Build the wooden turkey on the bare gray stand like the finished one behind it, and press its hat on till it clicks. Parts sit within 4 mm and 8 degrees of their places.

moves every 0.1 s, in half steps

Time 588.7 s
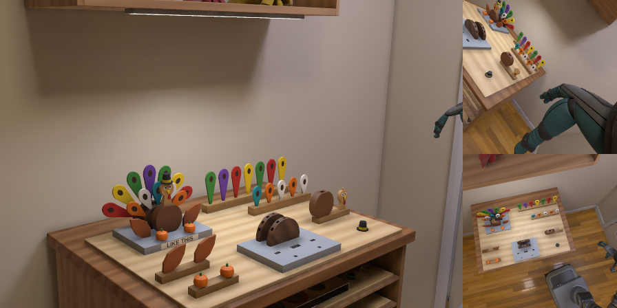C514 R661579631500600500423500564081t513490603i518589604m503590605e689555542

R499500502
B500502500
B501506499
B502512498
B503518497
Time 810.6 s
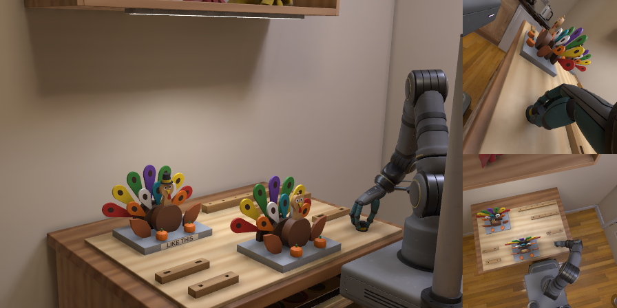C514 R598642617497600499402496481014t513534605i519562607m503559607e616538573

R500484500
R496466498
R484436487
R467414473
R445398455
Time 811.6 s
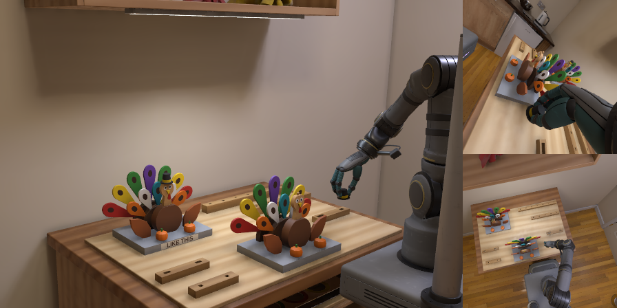C514 R578611600497600500402497481014t511535604i519562607m502560608e616528541

R398422415
R396428414
R393436412
R394448413
R405470423
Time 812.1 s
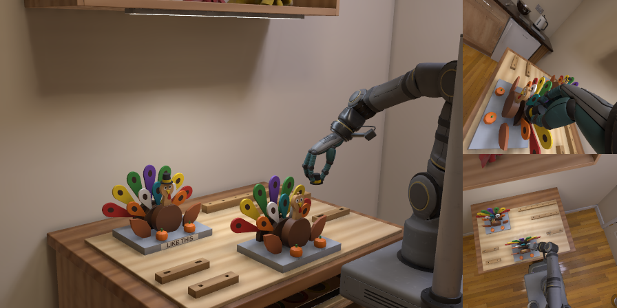C514 R555596581497600500402497481014t511535604i519562607m502560608e620529525

R421490436
R447512459
R469524477500502500500
R489522492
hold
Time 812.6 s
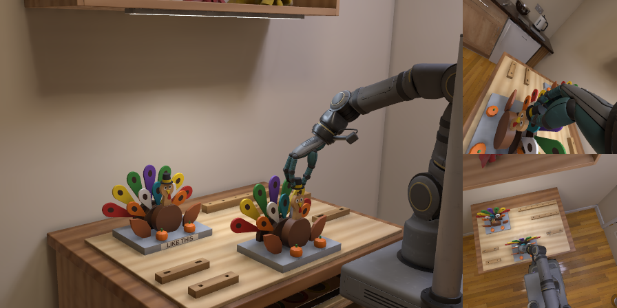C514 R544598572498600500402498482014t511535604i519562607m502560608e620529524

hold
hold
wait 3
R500500504
hold
hold
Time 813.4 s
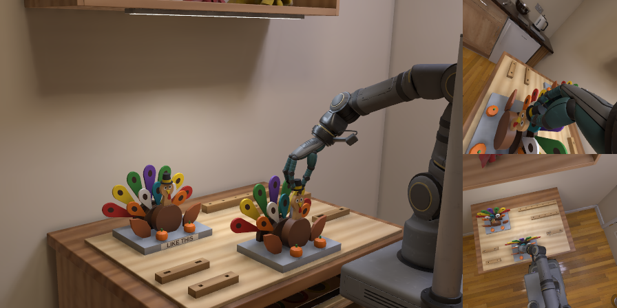C514 R544598572497600500402497482014t511535604i519562607m502560608e620529524

hold
hold
R504502502499500506500
R507504504500500513500
R509506505499500515500
R507508504501500512500
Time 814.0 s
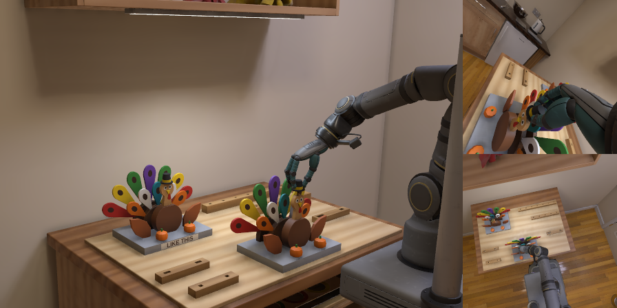C514 R545599572491600499402491482014t511535604i519562607m502560608e621530523

R503510504
R501512503
R501512503
R501510503
hold
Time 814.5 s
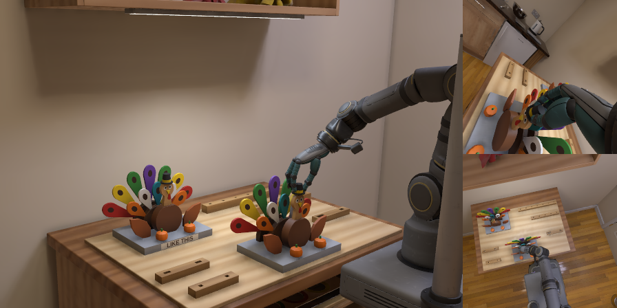C514 R545601572489599500402489482014t511535604i519562607m502560608e621530524

hold
hold
R499504502
R499506502
R499508502
R501506503
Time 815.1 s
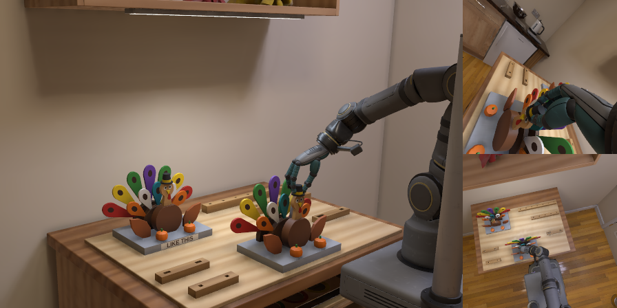C514 R545602572489599500402489482014t511535604i519562607m502560608e621529524

R502508501
hold
R499508502
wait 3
R501502503t503512495i499493499m501494498
R501498503500500500500t501500500i500499500m500499500
Rt500499500i500501500m500501500
Rt499499500i500501500m500501500
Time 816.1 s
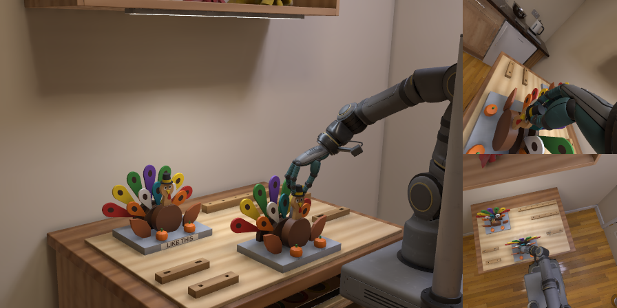C514 R545602573489599500402489482017t511533605i520563607m502561608e621529524

R500498500t499499500i500502500m500502500
R500496500t500498499i500503499m500503499
R502482501t501486499i499505498m501506498
R502462501t501482500i498507498m501509498e502506479
R505436491t501482500i498506499m501509498
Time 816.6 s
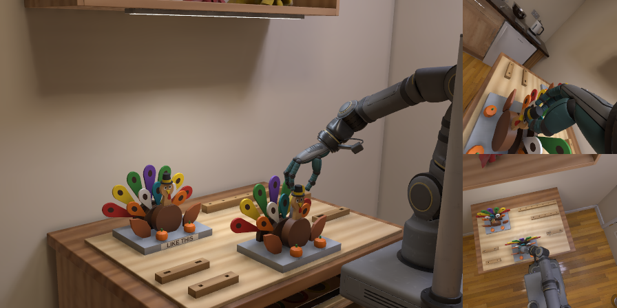C514 R545600572489599500402489482034t512522604i519569606m503568606e622530523

R509416473i499502500m501504499
R515410445t501494500i500498500m500499500
R520414423i500497500m500496500
R518438423i500497500
R514460439
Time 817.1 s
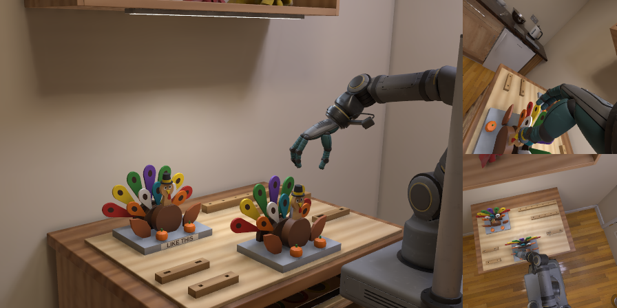C514 R548583561489599500402489482046t513511604i518569605m503569605e628536509

R508482468
hold
R501498498
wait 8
R501500503498500499500
hold
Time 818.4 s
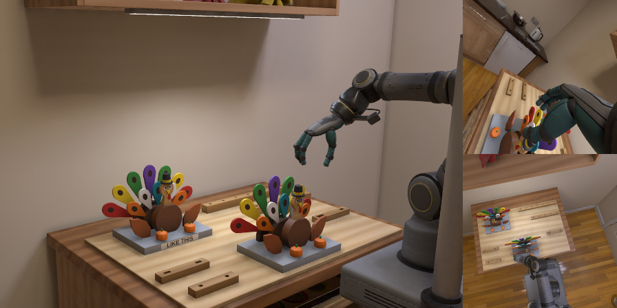C514 R549580556489599500402489482045t513511604i518568605m503568605e631539505

hold
hold
hold
hold
hold
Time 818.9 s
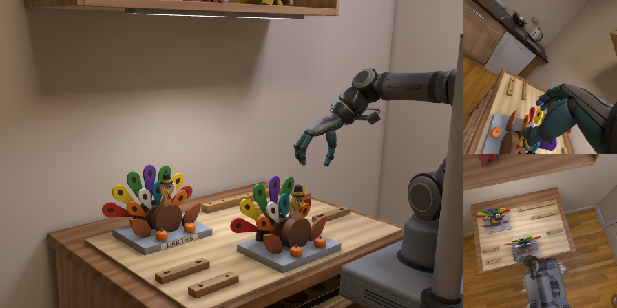C514 R549580556489599499402489482045t513511604i518568605m503568605e631538505

done
